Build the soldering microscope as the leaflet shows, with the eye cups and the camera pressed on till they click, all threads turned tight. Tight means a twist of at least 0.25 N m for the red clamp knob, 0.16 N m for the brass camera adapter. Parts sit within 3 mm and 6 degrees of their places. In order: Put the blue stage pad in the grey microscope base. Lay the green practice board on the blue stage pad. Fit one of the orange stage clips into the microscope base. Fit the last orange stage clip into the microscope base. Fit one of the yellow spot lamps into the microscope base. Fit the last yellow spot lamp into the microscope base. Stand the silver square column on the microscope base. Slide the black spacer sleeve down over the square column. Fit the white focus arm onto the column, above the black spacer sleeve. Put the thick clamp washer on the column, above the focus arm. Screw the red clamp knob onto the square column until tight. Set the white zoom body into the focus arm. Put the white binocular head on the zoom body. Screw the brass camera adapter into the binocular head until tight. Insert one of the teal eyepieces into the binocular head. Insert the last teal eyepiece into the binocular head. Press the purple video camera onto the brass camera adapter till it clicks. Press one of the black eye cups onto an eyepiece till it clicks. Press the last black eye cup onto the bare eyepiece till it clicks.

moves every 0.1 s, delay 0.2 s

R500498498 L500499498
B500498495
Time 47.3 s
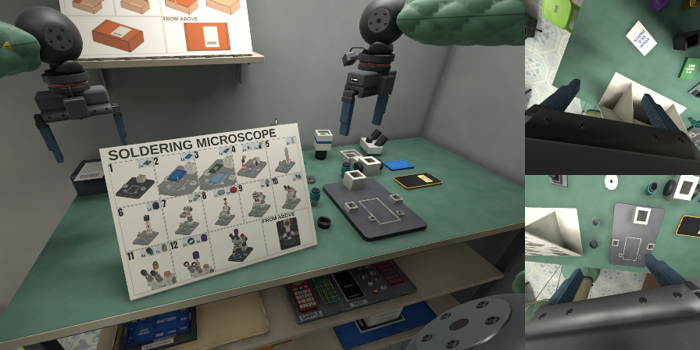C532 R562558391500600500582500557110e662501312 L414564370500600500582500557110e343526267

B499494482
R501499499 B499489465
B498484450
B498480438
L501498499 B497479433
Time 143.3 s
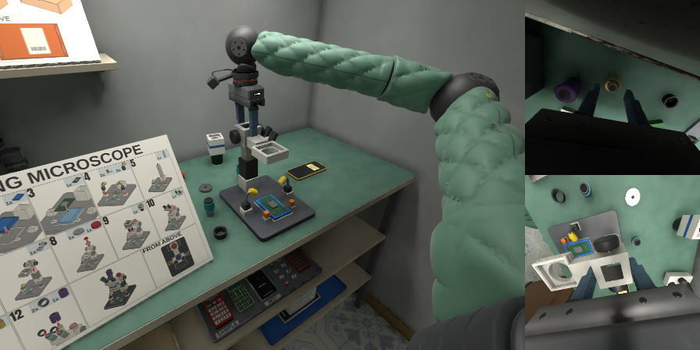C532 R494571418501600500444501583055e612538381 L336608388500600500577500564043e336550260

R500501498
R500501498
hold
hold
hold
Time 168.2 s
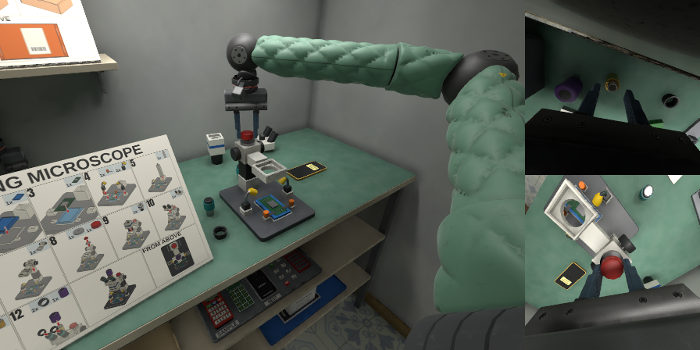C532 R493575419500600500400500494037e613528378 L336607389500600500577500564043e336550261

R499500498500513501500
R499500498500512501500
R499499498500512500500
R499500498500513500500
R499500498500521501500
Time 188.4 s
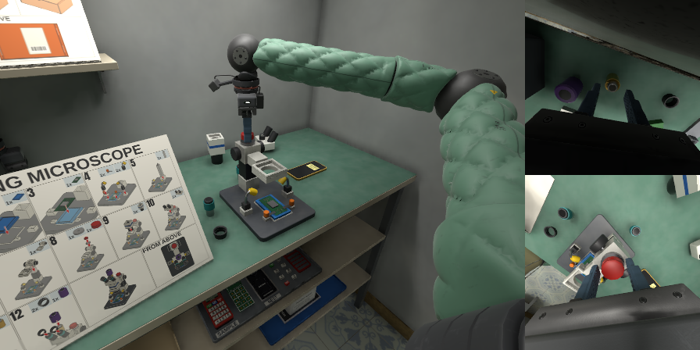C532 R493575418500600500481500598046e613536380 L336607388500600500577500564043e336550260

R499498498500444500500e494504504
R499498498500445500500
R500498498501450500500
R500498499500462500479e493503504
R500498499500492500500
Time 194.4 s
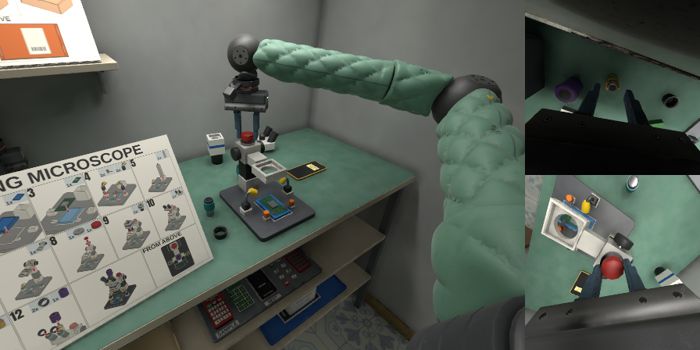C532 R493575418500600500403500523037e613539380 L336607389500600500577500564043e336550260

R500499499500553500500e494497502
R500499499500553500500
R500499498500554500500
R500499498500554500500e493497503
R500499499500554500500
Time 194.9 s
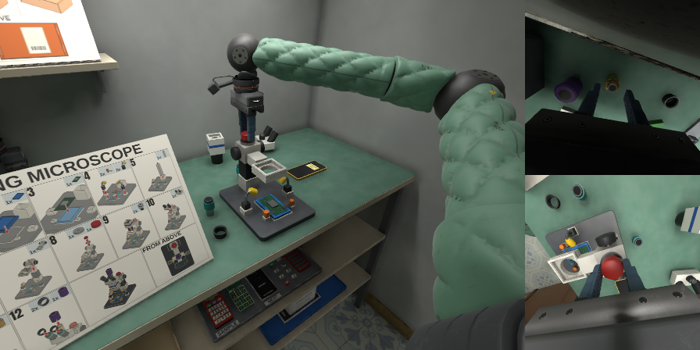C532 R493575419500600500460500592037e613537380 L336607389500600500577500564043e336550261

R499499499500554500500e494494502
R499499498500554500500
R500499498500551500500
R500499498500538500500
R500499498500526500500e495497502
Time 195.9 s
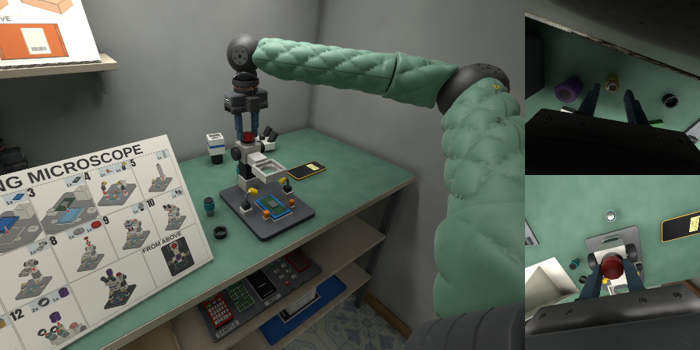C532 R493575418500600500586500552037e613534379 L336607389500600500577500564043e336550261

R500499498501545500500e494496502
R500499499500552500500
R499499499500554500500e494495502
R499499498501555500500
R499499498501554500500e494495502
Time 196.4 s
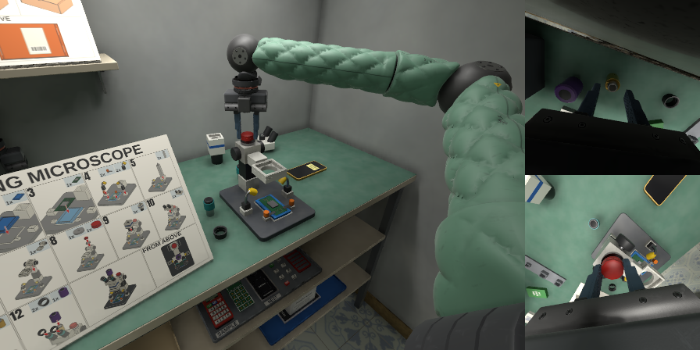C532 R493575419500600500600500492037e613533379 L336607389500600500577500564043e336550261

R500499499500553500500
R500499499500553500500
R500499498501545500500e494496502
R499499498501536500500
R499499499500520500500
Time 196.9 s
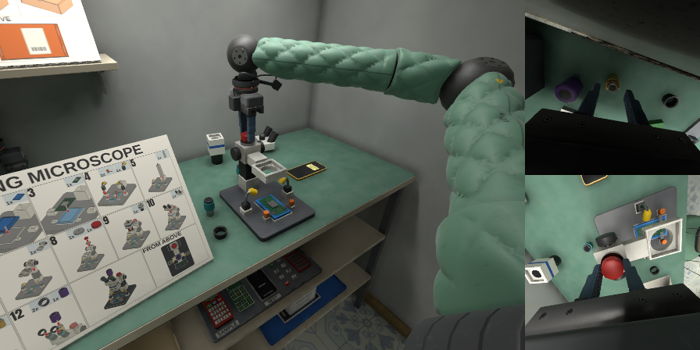C532 R493575419500600500541500409037e613531379 L336607389500600500577500564043e336550261

hold
hold
R500499498501493500510
R500499498501484500500
R499499498500468500500e494503504
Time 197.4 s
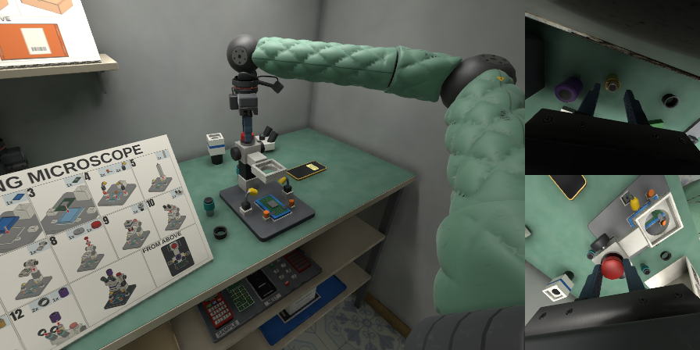C532 R493575419500600500518500402037e613529378 L336607389500600500577500564043e336550261

R499498499500455500500
R500497499500461500500e494503504
R500498498500473500500
R500498498501480500500
R500498498501482500500
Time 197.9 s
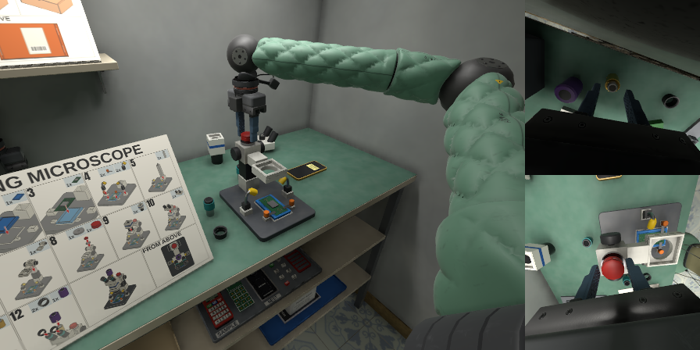C532 R493576418500600500569500428047e613531378 L336607388500600500577500564043e336550260

R500498499500482500500
R500498499500480500500e493498503
R500498499500467500500
R500497498500453500500
R500498498500446500500e492505505
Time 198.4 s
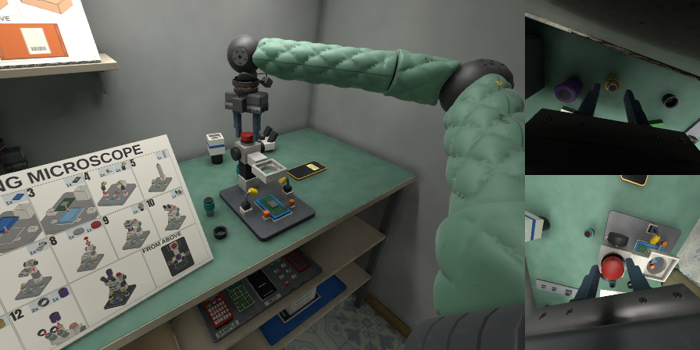C532 R493576418500600500591500458047e614532379 L336607389500600500577500564043e336550260

R500498498500444500500
R499497498500445500500
R499498499500445499500e492503505
R500499499500445499500
R500498498500444500500
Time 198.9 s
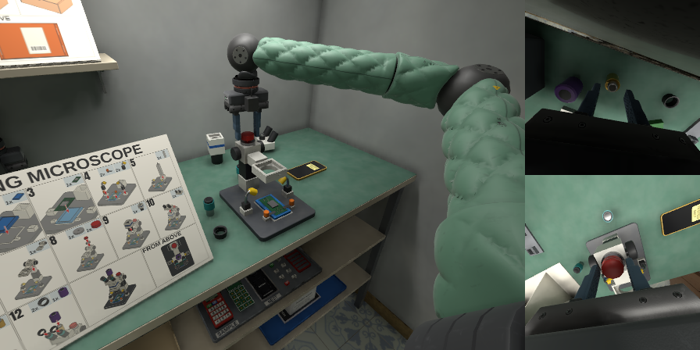C532 R493575418500600500585500552047e614534379 L336607389500600500577500564043e336550261

R500499498500446500500e494504504
R500498499500445500500
R500498498500445500500e493503504
R500499498500444500500
R500498499501445500500e493503504
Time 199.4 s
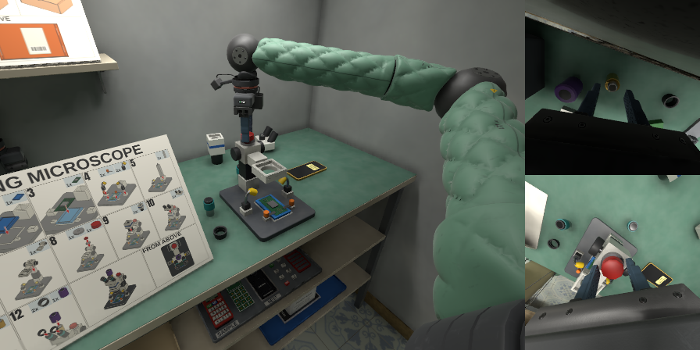C532 R493575418500600500511500599047e613536380 L336607389500600500577500564043e336550260

R500498499501445500500
R500498498500444500500
R499498498500446500500e494504504
R499498499500451500500
R500498499500459500500
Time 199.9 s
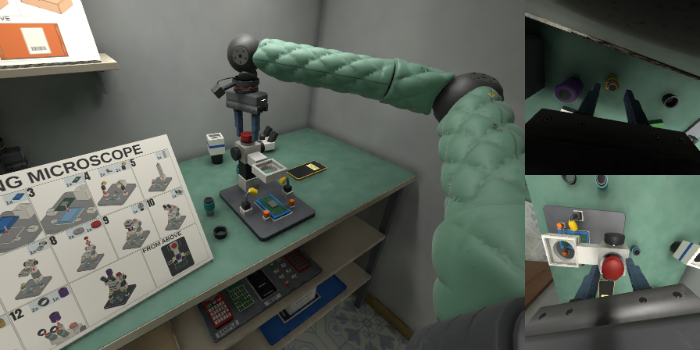C532 R493575418500600500421500561047e613538380 L336607389500600500577500564043e336550261

R500499499500476500500
R500498498501492500500
hold
hold
R500498499500517500479e493497503
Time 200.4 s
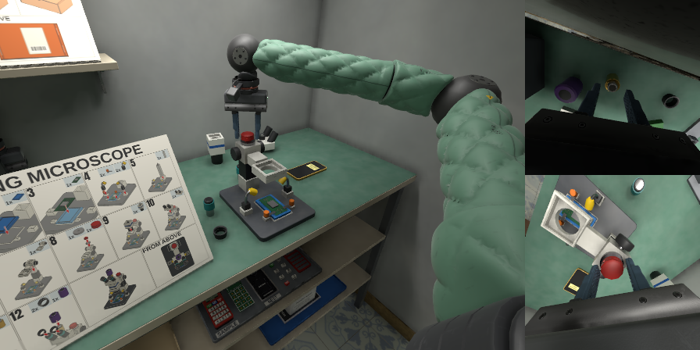C532 R493575418500600501400500508047e613539380 L336607388500600500577500564043e336550260

R500499499500534500500
R500498499500546500500
R500498498500551500500e493498503
R500498498500556500500
R499498498500553500500e494495502
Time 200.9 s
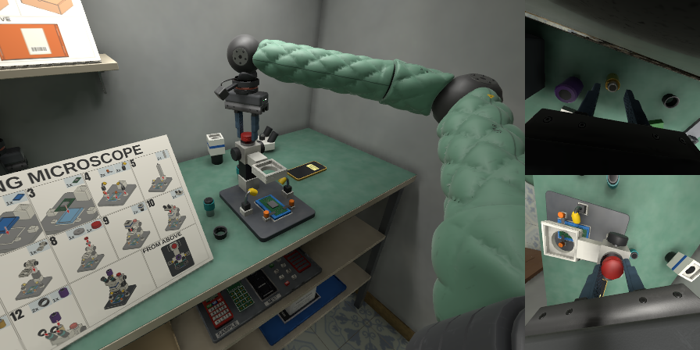C532 R493576418500600501417500556036e613539380 L336607389500600500577500564043e336550260

R500498498500540500500
R500498498500527500500
R500498498500520501500
R499498499500519500500
R499498499500518500500
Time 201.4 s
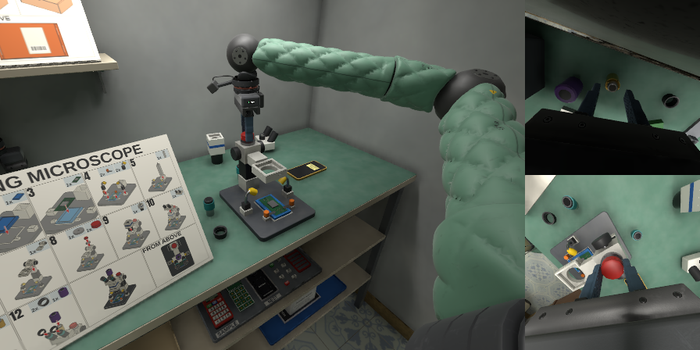C532 R493575418500600501476499597036e613536380 L336607388500600500577500564043e336550260

R499498498500518501500e495497502
R500498498500518501500
R500498498500518501500
R500498498500518500500
R499498498500519500500
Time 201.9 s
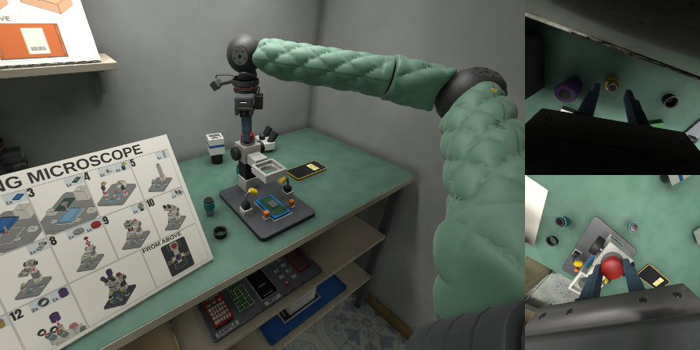C532 R493575418500600500509499600036e613535380 L336607388500600500577500564043e336550260

R499498498500519500500
R500498498500521501500
R500498498500533501500e495497502
R500499499500546501500
R499499499500545500500
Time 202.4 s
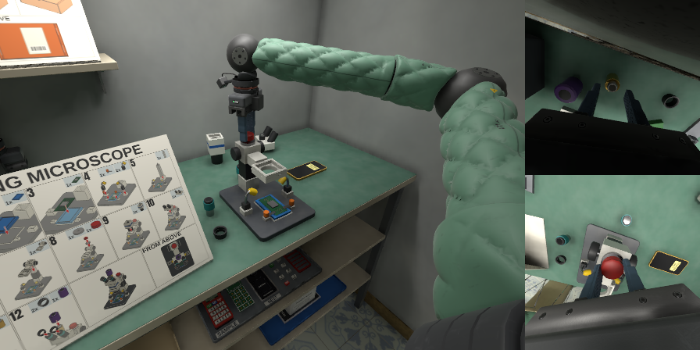C532 R493575418500600500545499589036e613536380 L336607388500600500577500564043e336550260

R499499498500537500500e495497502
R499498498500534501500
R500498498500531501500
R500498498500523500500
R500498498500515500500
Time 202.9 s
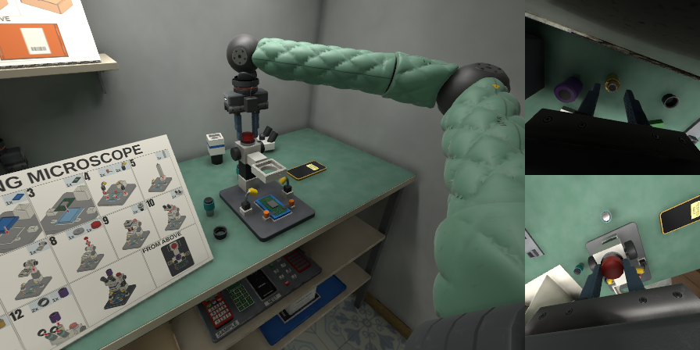C532 R493575418500600500591499541036e613533379 L336607389500600500577500564043e336550261

R499498498500511501500
R499498498500511501500
R499498498500511500500e495497502
R499498498500512500500
R499498498500519501500
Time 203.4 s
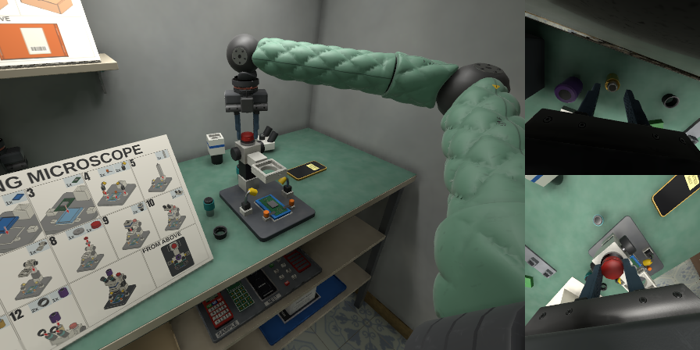C532 R493575418501600500600499510036e613534379 L336607388500600500577500564043e336550260

R500498499500527501500
R500498499500531501500e493498503
R499498498501532500500
R499498498501532500500
R500498499500532501500e495498502
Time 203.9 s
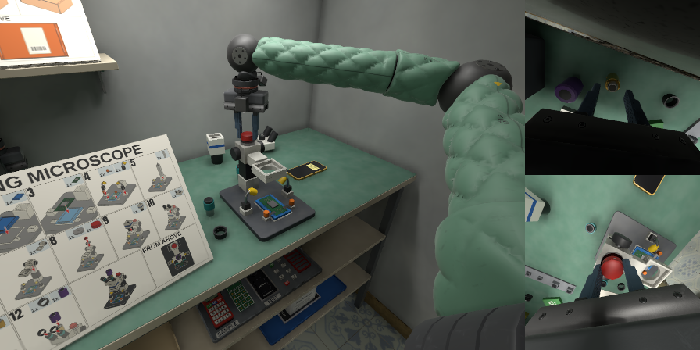C532 R493575418500600500596500472036e613532379 L336607388500600500577500564043e336550260

R500499499500532501500
R500498498501530500500
R499498498501524500500
R500498499500493500500
hold
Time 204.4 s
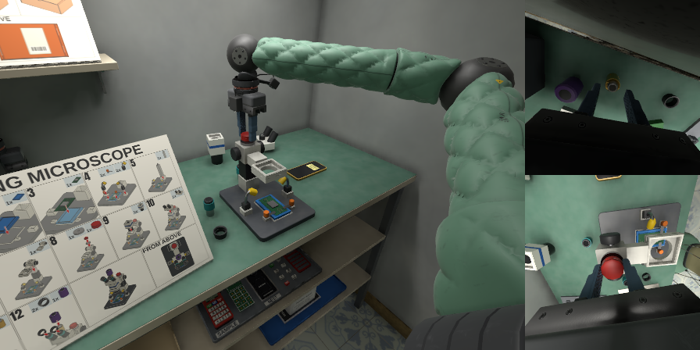C532 R493575418500600500566500425036e613531379 L336607389500600500577500564043e336550261

hold
hold
hold
R500498498500505500500
R500498498500511500500e492496503
R500498498500515500500
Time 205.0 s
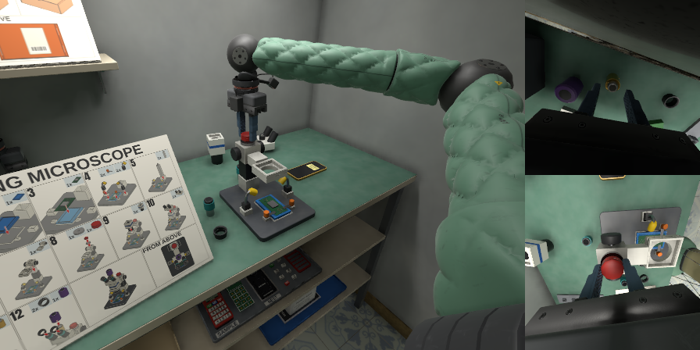C532 R494575418500600500570500428036e613532379 L336607389500600500577500564043e336550261

R500498499500515500500
R500498499500510500500
hold
hold
R500498498500501500511
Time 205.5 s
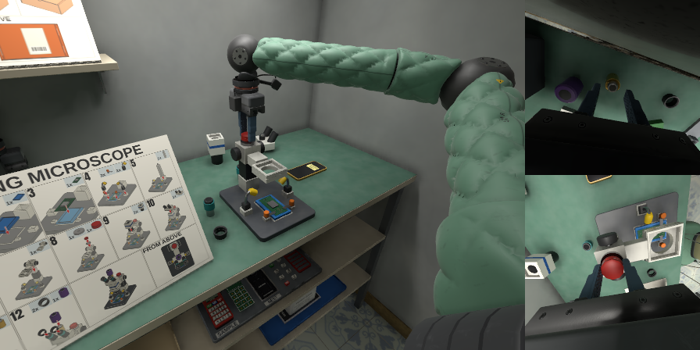C532 R494576418500600500555500416036e614531378 L336607389500600500577500564043e336550261

hold
hold
R499498499
R499497499
R500490498
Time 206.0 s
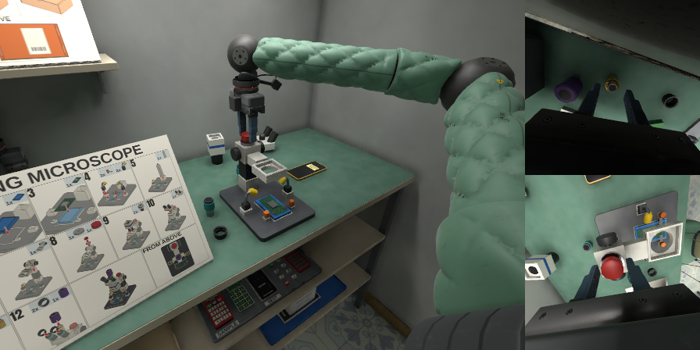C532 R494576418500600500554500416047e614531378 L336607389500600500577500564043e336550260

R499482499
R497475502
R493475508500497500530
R487484519500490500500e475490509
R480496528500482500500
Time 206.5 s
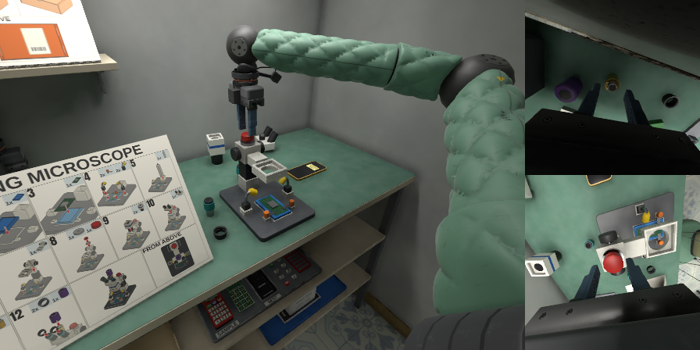C532 R493570419500600499553499415047e612529378 L336607388500600500577500564043e336550260

R475507536501472500500
R472515541501465500500
R472519541501462500500e455507518
R471521541501461500500e452507517
R472521541501461500500e450511517
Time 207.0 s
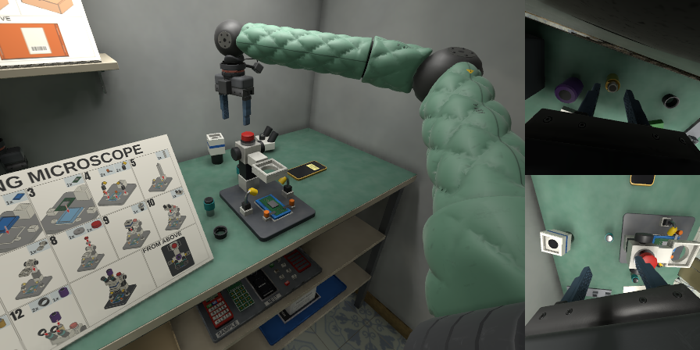C532 R483569435500600499581499442077e598527384 L336607389500600500577500564043e336550261

R472522541501461500500e449514516
R473521539501463501500e449514514
R475520537501466501500e449514512
R479519531501474500500
R485518522501484500500
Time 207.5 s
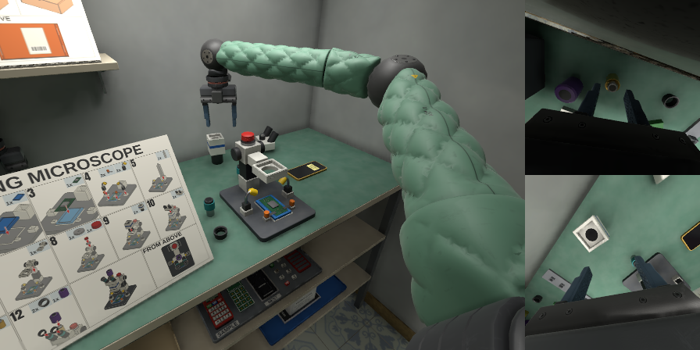C532 R468581457500600499600500508077e577531391 L336607388500600500577500564043e336550260

R491516512501492500500
R497511504
R499504500
hold
hold
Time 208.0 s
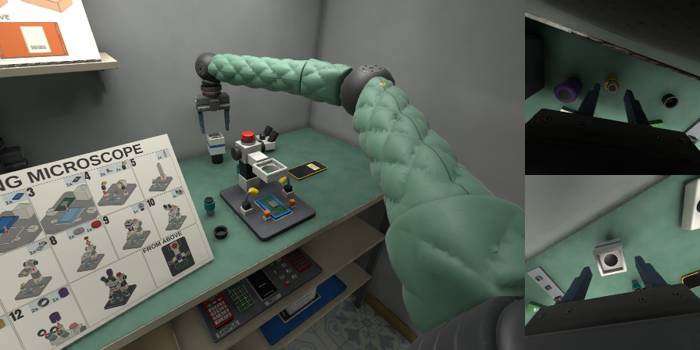C532 R461591468500600500594500535077e566536393 L337607388500600500577500564043e336550260

hold
R498506498
R497514497500499500500
R498519497
R500519498e490511502
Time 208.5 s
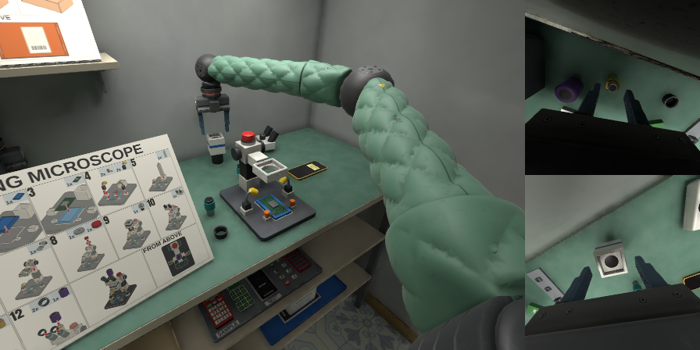C532 R461592468500600500594500534077e565537394 L337607388500600500577500564043e336550260

R500515498
R500510498
hold
hold
R500498499500500500470
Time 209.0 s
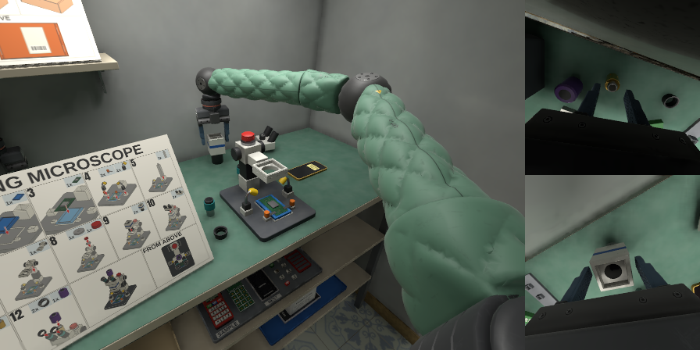C532 R460602467500600500594500535077e565540394 L337607388500600500577500564043e336550260

R500498498
hold
hold
hold
hold
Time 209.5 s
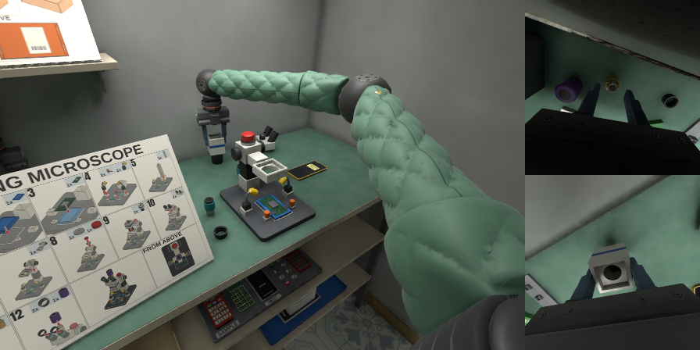C532 R460602467500600500594500535055e565541394 L337607388500600500577500564043e336550260

R500498499501500500500
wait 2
R500489499
R500479499
R499463498
R500452497500499500500e485487499
R501444496500498500500e485482498
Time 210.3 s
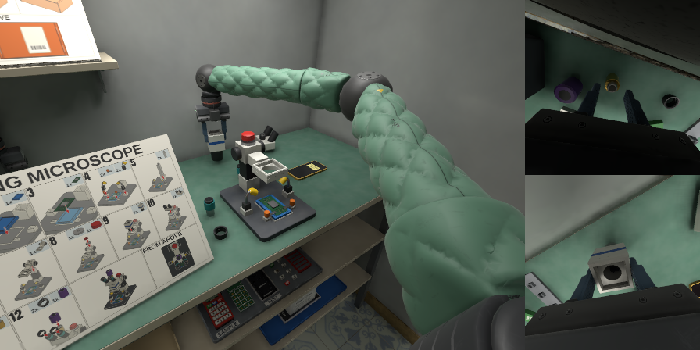C532 R461598467500600500594500535056e566540394 L337607388500600500577500564043e336550260

R503445494500498500500e488482497
R505450491500497500500e493484496
R508453487500497500500e496486497
R512454481500497500500e504487496
R516454475500497500500e510487495
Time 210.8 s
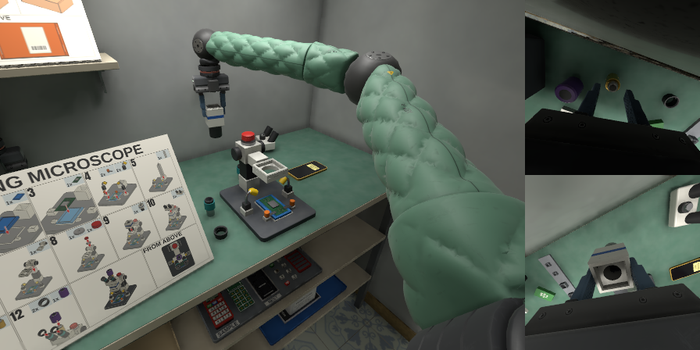C532 R462572465500600500592500539056e566529392 L337607388500600500577500564043e336550260

R519462470500497500500e516489494
R521468467500497500500
R523474464500497500500
R525480462500497500500
R528484458500497500500e531501492
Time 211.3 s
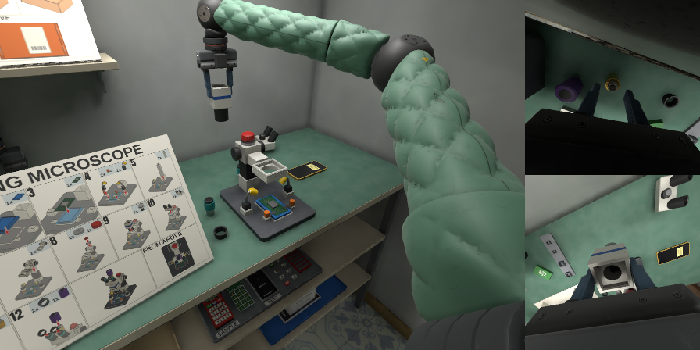C532 R471553451500600501590500544056e579522388 L337607388500600500577500564043e336550260

R529487455500497500500e532502491
R530488453500497500500e532503490
R531490453500497500500e532506490
R530492453499497500500e530508490
R530494453499496500500e530509489
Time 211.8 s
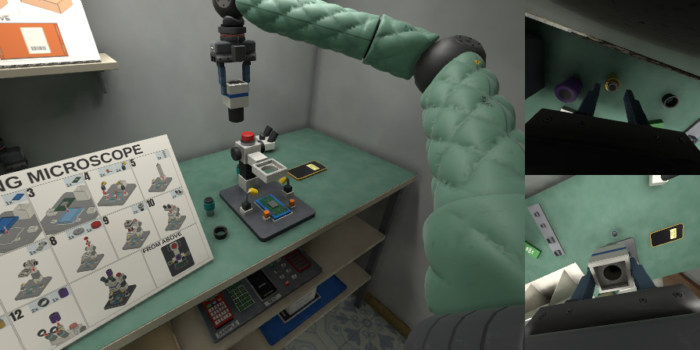C532 R486547429500600502587500549056e599522382 L336607388500600500577500564043e336550260

R529498455e528510489
R528503458500497500500e527512489
R524509463500497500500e524515491
R521516467500497500500e521516492
R516523474e516515494
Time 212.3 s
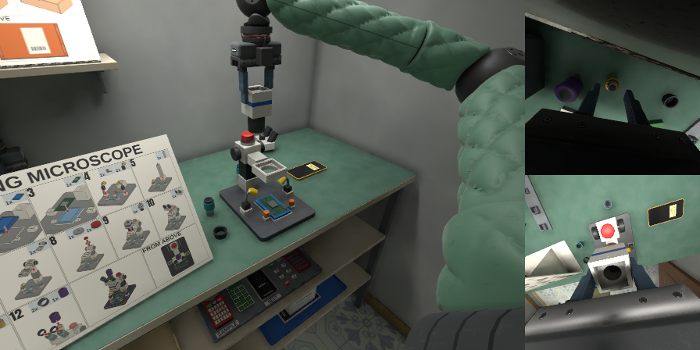C532 R502547407499600502584500554056e618526375 L336607388500600500577500564043e336550260

R512529480499499500500e513514495
R508530486499499500500
R505528491
R502522495
R501514497
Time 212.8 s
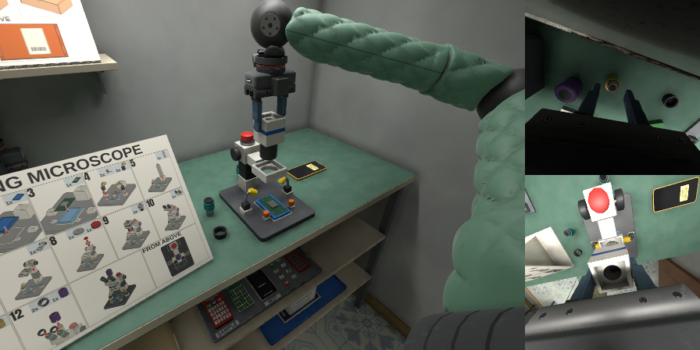C532 R508560397499600501583500556056e629534370 L336607389500600500577500564043e336550261

R500505498
hold
hold
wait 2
R499498499500500499500
R499499499499499499500
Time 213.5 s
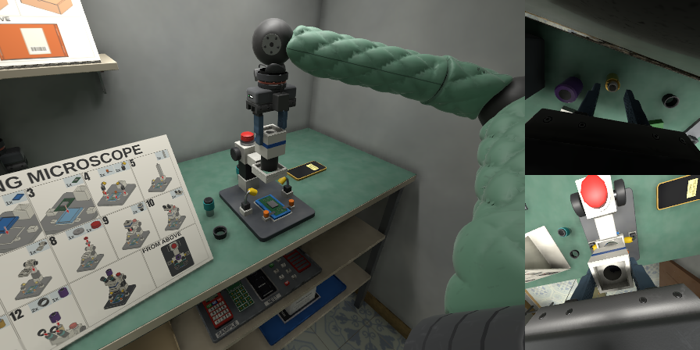C532 R509568396499600501583500556056e631538369 L336607389500600500577500564043e336550261

R499501498499499499500
R499502498
R499502498
R500502498
hold
